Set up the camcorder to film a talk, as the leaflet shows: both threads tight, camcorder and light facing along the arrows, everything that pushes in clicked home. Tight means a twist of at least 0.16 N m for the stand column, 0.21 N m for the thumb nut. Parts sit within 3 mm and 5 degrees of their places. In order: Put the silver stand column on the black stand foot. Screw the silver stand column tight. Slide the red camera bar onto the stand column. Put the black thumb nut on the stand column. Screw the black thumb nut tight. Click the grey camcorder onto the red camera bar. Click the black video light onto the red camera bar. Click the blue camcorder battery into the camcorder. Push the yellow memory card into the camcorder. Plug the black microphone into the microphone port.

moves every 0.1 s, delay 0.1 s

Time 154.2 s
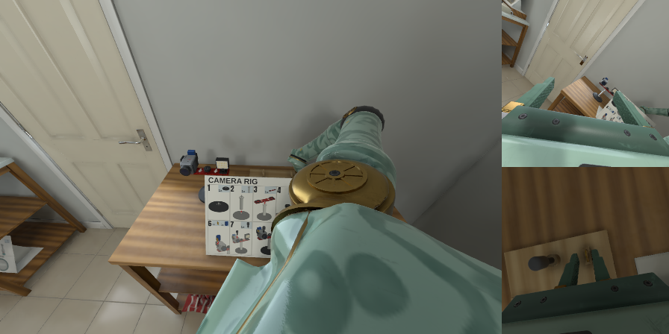C538 R576651391546589498495500400025e570546350 L396576216472507596586458528110e464595118 E437538

R502508499
hold
hold
R500499500500500500475
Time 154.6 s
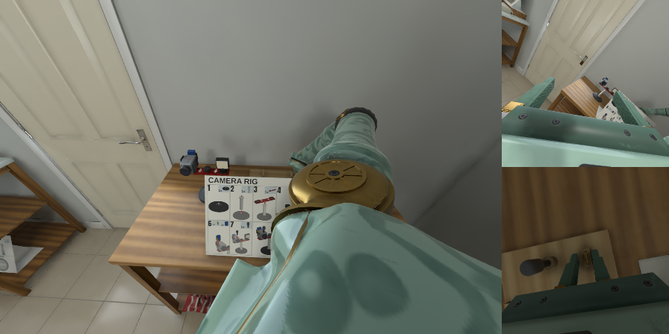C538 R576654390546589498495500400025e568547352 L396576216472507596586458528110e464595118 E437538

hold
hold
hold
hold
hold
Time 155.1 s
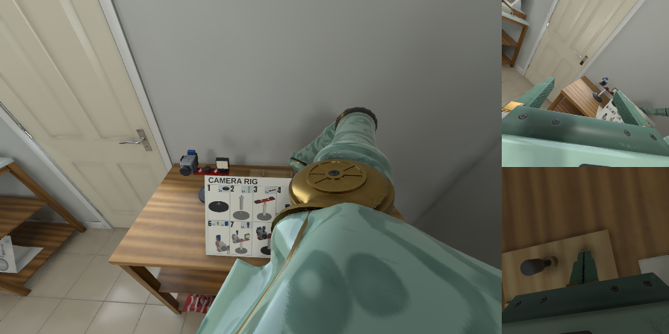C538 R576654390546589498495500400001e568547352 L396576216472507596586458528110e464595118 E437538

R500488499e508493497
R500476500e516488491
R498469500500499501500e518487487
R493467501
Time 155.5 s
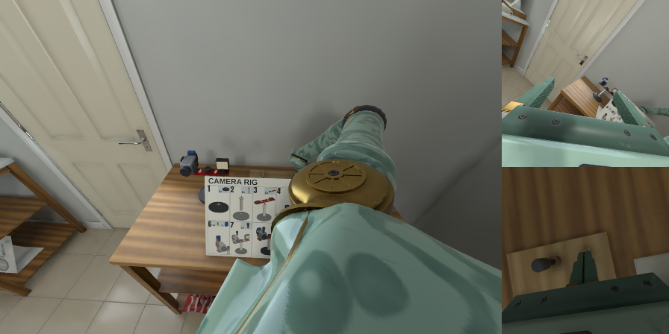C538 R576648391545589498496500400001e571545349 L396577216473507596587458528110e464595118 E437538

R488466503499497501500
R482465504498495502500
R475462505497494503500
R470459505497493504500
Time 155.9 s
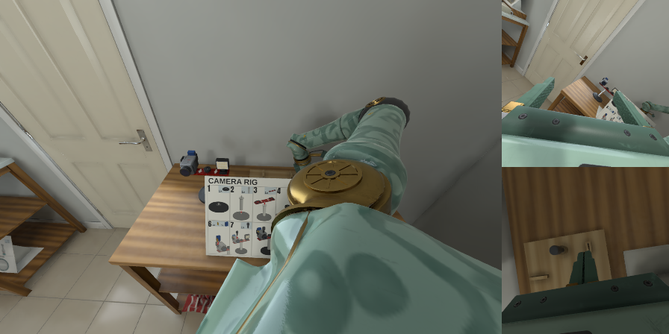C538 R569632392543590499502498400001e577539345 L396577216472507596586458528110e464595118 E437538

R466460506497491504500
R462463506497490504500
R457468506498488505500
R453472506498486505500e490503508
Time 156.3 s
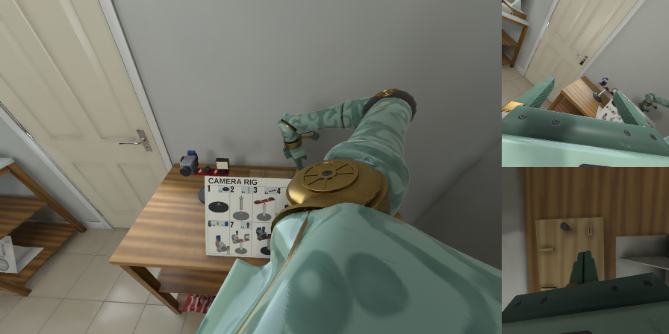C538 R554616395536593501516495401001e578535344 L396577216472507596586458528110e464595118 E437538

R451477506499485504500e487508511
R448481506499484504500
R447485506500483504500
R446489505501482504500
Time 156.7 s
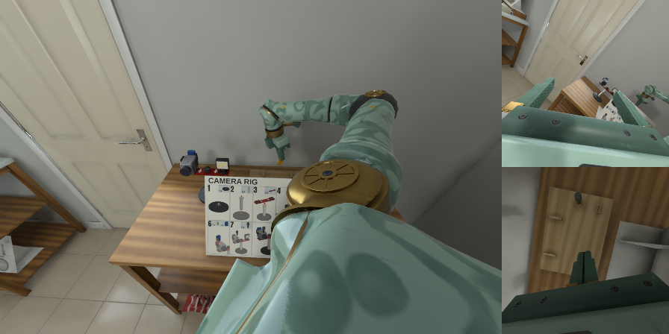C538 R532606397529595507539495408001e572537348 L396577216472507596586458528110e464595118 E437538

R446491504501482504500
R446491504502482503500
R446491505502483502500
R446492505502482502500
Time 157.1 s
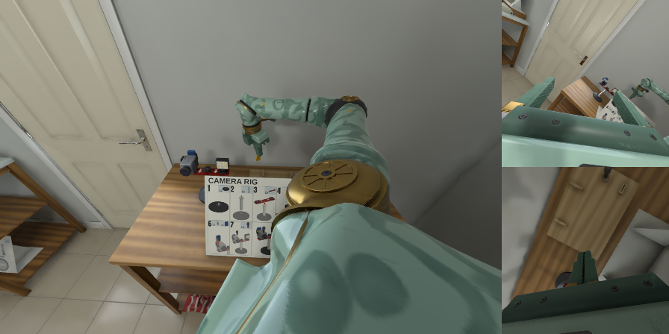C538 R508602399521596516563499422001e561542355 L396577216472507596586458528110e464595118 E437538

R447492505503482502500
R446491505504482502500
R446492504504482501500
R446493504504482500500
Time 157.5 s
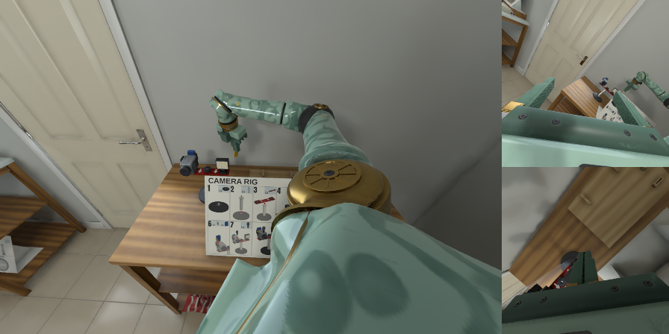C538 R484599402513596524582503442001e546548360 L396577216472507596586458528110e464595118 E437538

R448494503505483500500
R449495502506483499500e463499502
R451497501506482498500e462491501
R452498501506482497500e462488499
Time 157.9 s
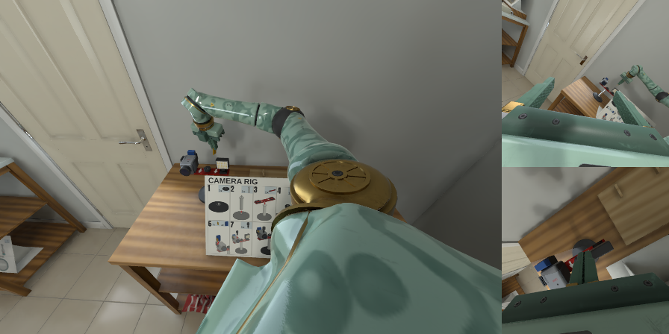C538 R461596403507594534594505467001e528550362 L396576216472507596586458528110e464595118 E437538

R456500500507484497500e465490497
R461501499506486497500e470492495
R471502499505489497500e476492495
R481502498504492498500e482494497
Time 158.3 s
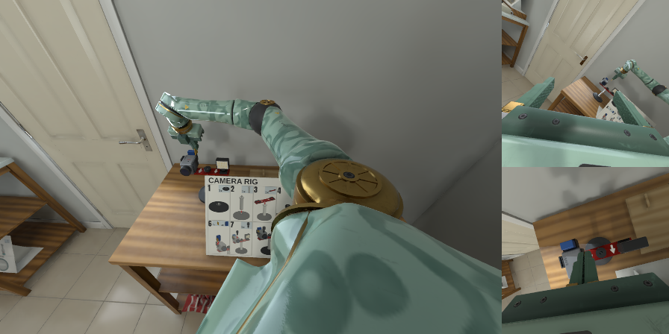C538 R442597403503590542599501490001e512546361 L396577216472507596586458528110e464595118 E437538

R490501499502496499500e491496498
hold
hold
hold
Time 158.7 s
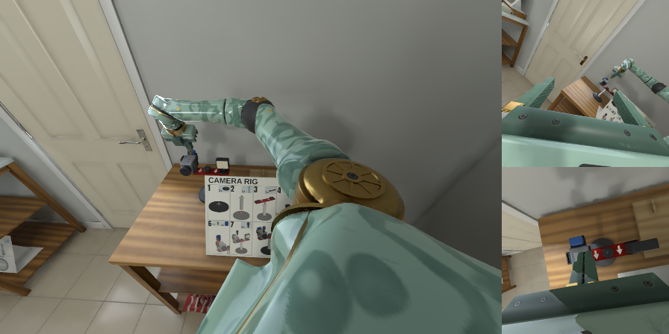C538 R438597402503589545600500495001e507544360 L396576216472507596586458528110e464595118 E437538

hold
hold
R501500500
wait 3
R490500501
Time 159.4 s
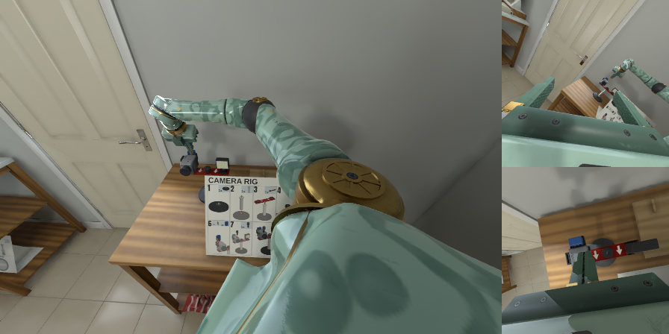C538 R438597402502589545600500495001e507544360 L396576216472507596586458528110e464595118 E437538

R480501503
R475501503
R476502504
R484505503
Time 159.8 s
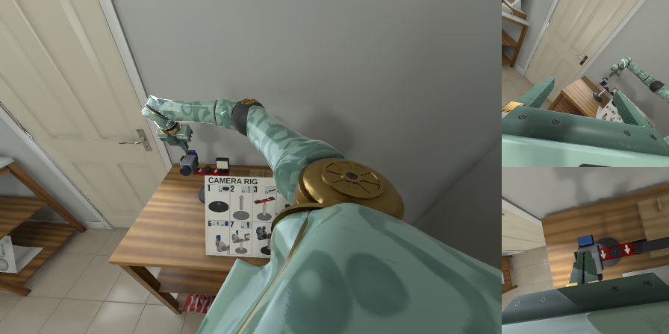C538 R432597403503589545600500495001e499544357 L396576216472507596586458528110e464595118 E437538

R491508501
R496509500
R499508500
R500508500
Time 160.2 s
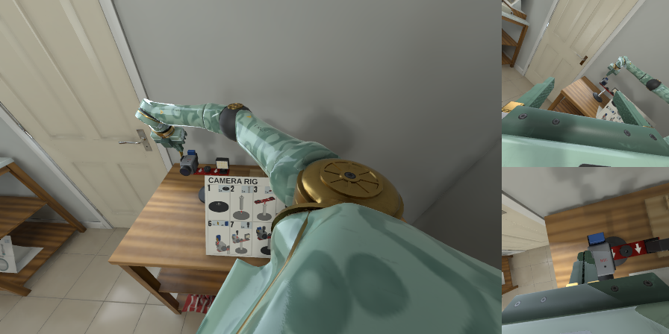C538 R426601404503589545600500495001e492546354 L396576216472507596586458528110e464595118 E437538

R500507500
R500504500
R501501500
hold
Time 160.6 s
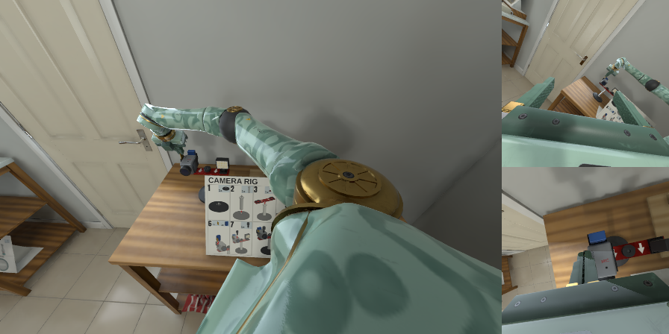C538 R426604404502589545600500495001e492548354 L396576216472507596586458528110e464595118 E437538

hold
R500503500
R501507500
R501509500
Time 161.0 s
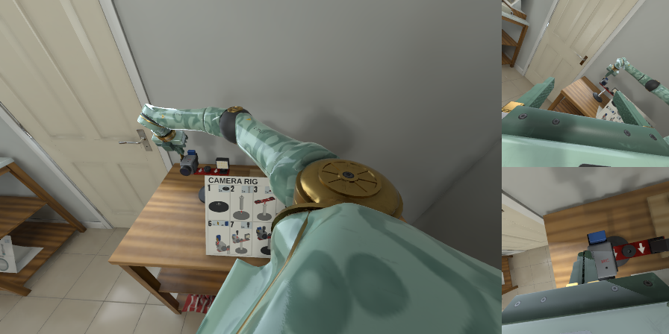C538 R426604404502589545600500495001e492548354 L396576216472507596586458528110e464595118 E437538

R501509500
R501508500
R501509500
hold
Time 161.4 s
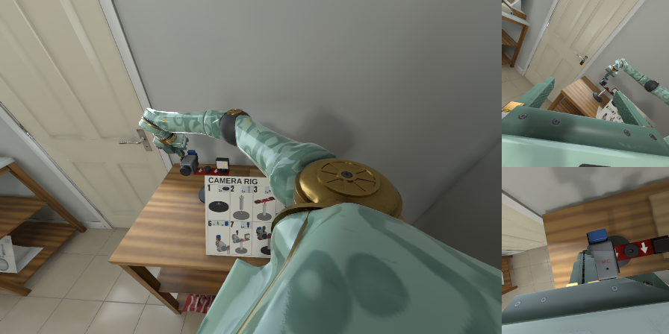C538 R426607404502589545600500495001e492550354 L396576216472507596586458528110e464595118 E437538

hold
R501503500
R501502500
R501500500
R501499500
R501498500
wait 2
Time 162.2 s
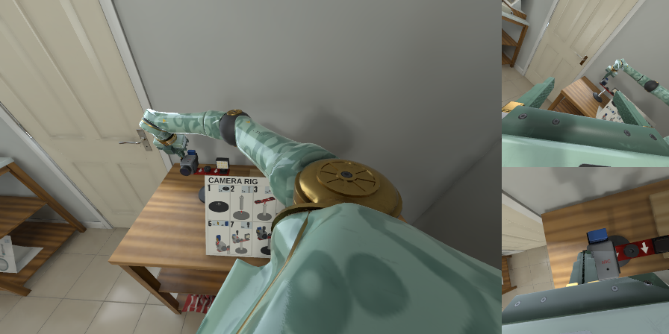C538 R426608404502589545600500495001e492550354 L396576216472507596586458528110e464595118 E437538

R501499500500500500513
hold
hold
R500499499
R500493498
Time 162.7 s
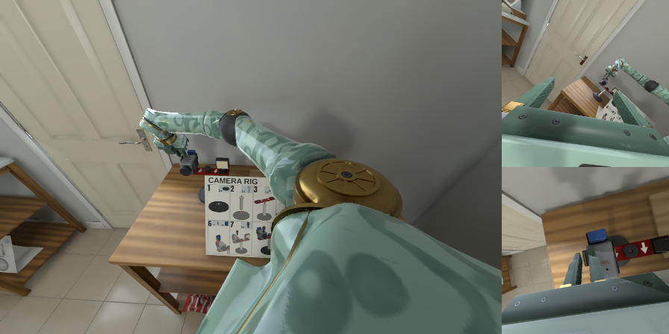C538 R426608404502589545600500495014e492550354 L396576216472507596586458528110e464595118 E437538

R502483497
R512481497500499500500
R528489499
R541496501500499500500
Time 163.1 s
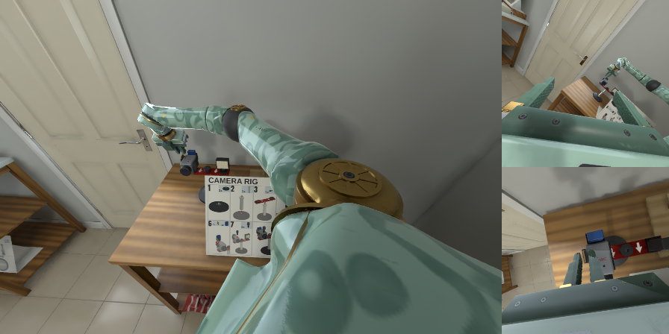C538 R428602403502589545600500496014e496547356 L396576216472507596586458528110e464595118 E437538

R550501501
R552503501499498500504
R553504501
R552504501499499499503
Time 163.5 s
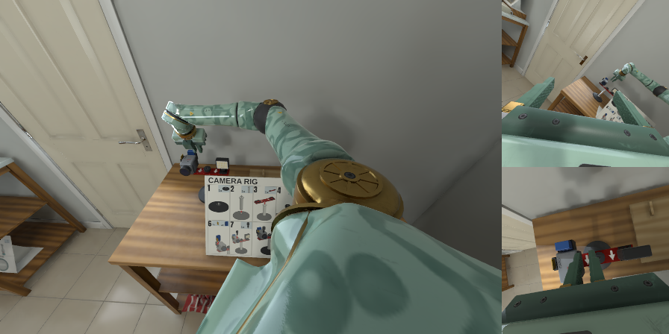C538 R448601404501589545600500498017e518546362 L396576216473507596586458528110e464595118 E437538

R552505502500499499500
R551505502500498500504
R552506501
R552506501499499500503
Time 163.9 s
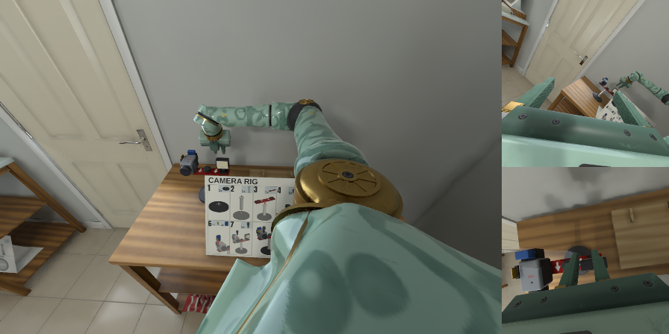C538 R471603404500589546600500500024e541546361 L396576216473507596586458528110e464595118 E437538

R552505502499499499500
R551505501500499499503
R552506501500498500500
R551505501499498500504
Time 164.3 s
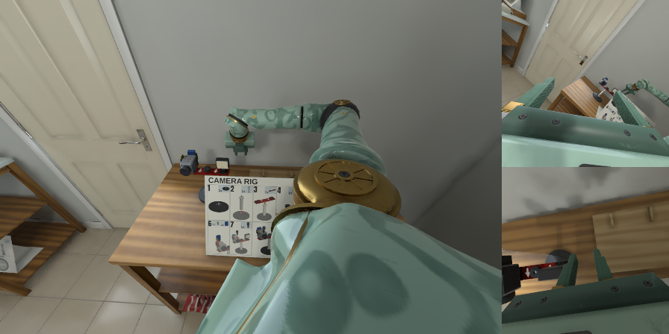C538 R494605405499589545600500502030e561544355 L396576216473507596586458528110e464595118 E437538

R551505501e536496477
R550505501500499500503e533497475
R551506502500498500500e532497473
R551506501500498500503e528498473
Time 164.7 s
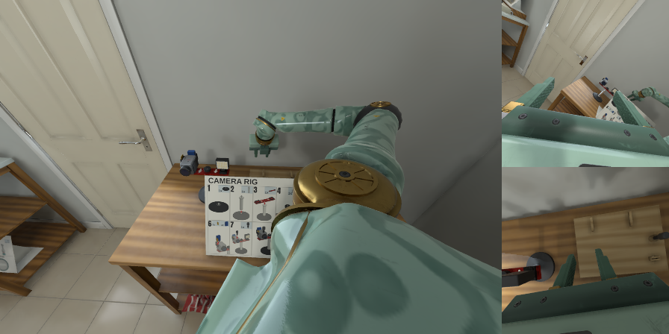C538 R516608406498589545600500504037e578542344 L396577216473507596586458528110e464595118 E437538

R550507501e525499473
R550510501500499500503e522500474
R549513502e518501477
R548518502500499500500e516503478
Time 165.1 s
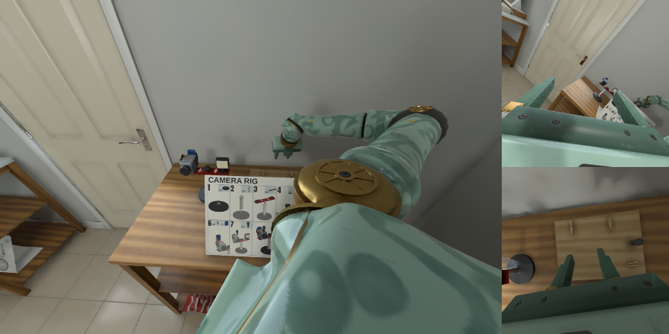C538 R536610406497589545600500507043e589541332 L396576216472507596586458528110e463594118 E437538

R547522501500498500500
R544524501
R542527501500499500500
R538529501500499500503
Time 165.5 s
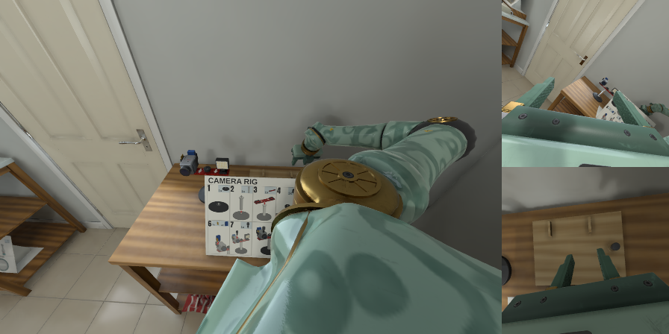C538 R559621407496589545600500509043e595544324 L396577216473507596586458528110e464595118 E437538

R535530501e503516493
R528526500
R520520500
R512512500500499499500
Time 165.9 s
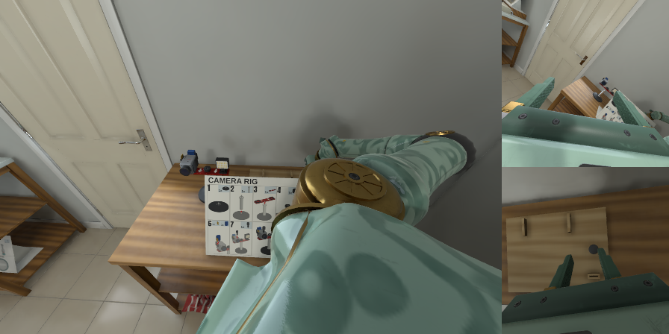C538 R575633407495589545599501510046e596549322 L396576216472507596586458528110e463595118 E437538

hold
R501500500500500500500
hold
hold
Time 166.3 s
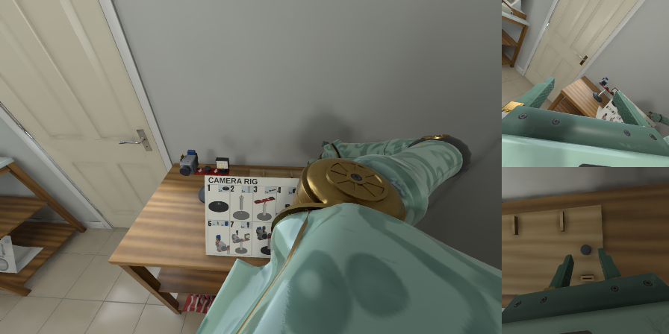C538 R578636407495589545599500511046e596551322 L396576216472507596586458528110e464595118 E437538

R499509503
R499519506
R499522508
R499521507
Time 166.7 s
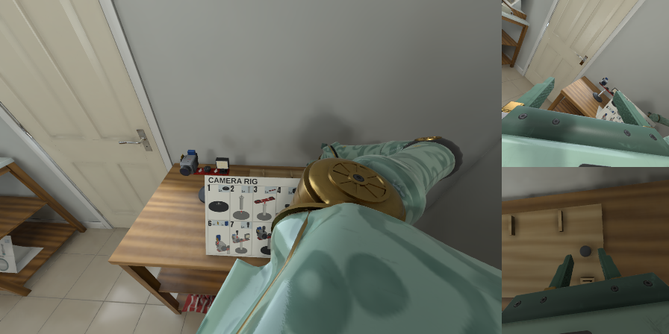C538 R578639408495589545599500511046e594554324 L396576216472507596586458528110e463595118 E437538

R499516505
R500512503
R500506502
hold
